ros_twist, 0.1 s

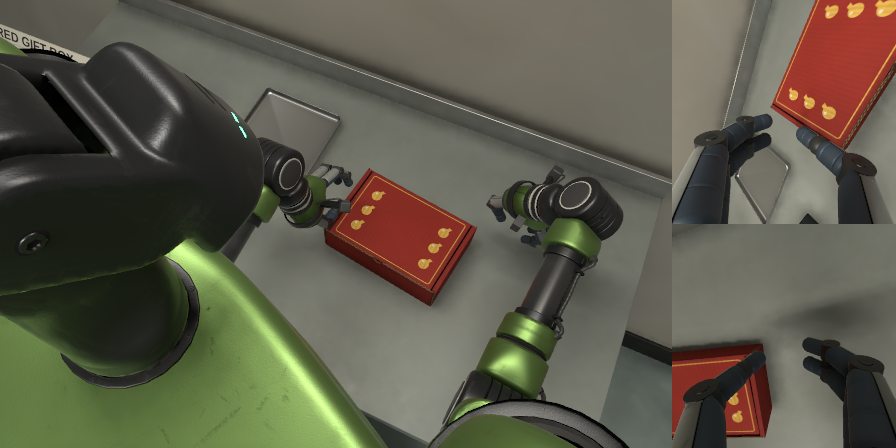R 613 -73 139, 19 7 -98, 4 -100 -6, 40, tips 0 -29 145, 12 28 146, -12 28 146. L 461 216 163, 72 -5 -69, -66 -36 -66, 26, tips 0 22 146, 12 -21 147, -12 -21 146. Base. Camera 24 -143 1147, 35 29 -89, 61 -79 -2

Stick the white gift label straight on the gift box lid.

right_twist: {linear: {x: -0.092, y: 0.157, z: 0.041}, angular: {x: 0.16, y: 0.24, z: 0.12}}
right_gripper: {position: 0.040}
right_thumb: {thumb_x: 0.000, thumb_y: 0.000, thumb_z: 0.000}
right_index: {index_x: 0.000, index_y: 0.000, index_z: 0.000}
right_middle: {middle_x: 0.000, middle_y: 0.000, middle_z: 0.000}
left_twist: {linear: {x: -0.076, y: 0.224, z: -0.034}, angular: {x: 0.02, y: -0.20, z: -0.28}}
left_gripper: {position: 0.026}
left_thumb: {thumb_x: 0.000, thumb_y: 0.000, thumb_z: 0.000}
left_index: {index_x: 0.000, index_y: 0.000, index_z: 0.000}
left_middle: {middle_x: 0.000, middle_y: 0.000, middle_z: 0.000}
cmd_vel: {linear: {x: 0.000, y: 0.000}, angular: {z: 0.00}}
